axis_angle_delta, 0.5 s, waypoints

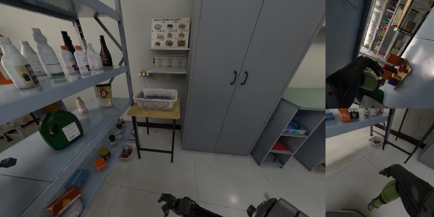R 348 -173 443, 0 46 -89, 96 -24 -13, 96, tips 15 -10 124, 21 99 126, 4 103 125, -13 104 121, -28 103 103. L 519 494 921, -7 68 -73, -62 -60 -50, 11, tips 15 -34 124, 24 -60 125, 6 -61 125, -10 -40 66, -21 -39 60. Base. Head -29 29. Camera 101 -43 1287, 77 -42 -48, -48 -88 0

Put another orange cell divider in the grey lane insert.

right position: 0.0 0.0 0.0; thumb: 0.0 0.0 0.0; index: 0.0 0.5 -0.2; middle: 0.0 0.0 0.0; little: 0.1 0.1 0.0
left position: 5.6 7.8 -0.6; rotation: 0.39 -0.65 -0.65 0.5; gripper: 1.2; thumb: 0.0 0.0 0.0; index: 0.0 0.0 0.0; middle: 0.0 0.0 0.0; ring: 0.0 0.0 0.0; little: 0.0 0.0 0.0
base: 0.0 0.0 0.0
